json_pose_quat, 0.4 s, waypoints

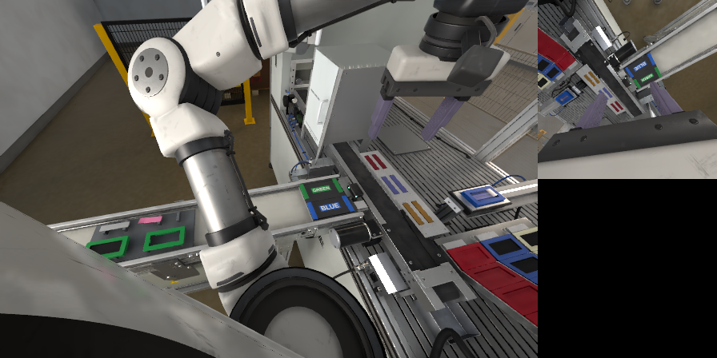R 576 -80 358, 5 -6 -100, -24 97 -7, 76. Base. Head 22 50. Camera 241 29 551, 60 24 -77, 38 -93 0
{"arm": {"position": [0.576, -0.080, 0.358], "rotation": [0.021, -0.123, 0.992, -0.033], "gripper": 0.076}, "base": [0.000, 0.000, 0.000], "head": [0.385, 0.872]}

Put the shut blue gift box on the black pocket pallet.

{"arm": {"position": [0.625, -0.156, 0.310], "rotation": [0.064, -0.339, 0.934, -0.091]}}
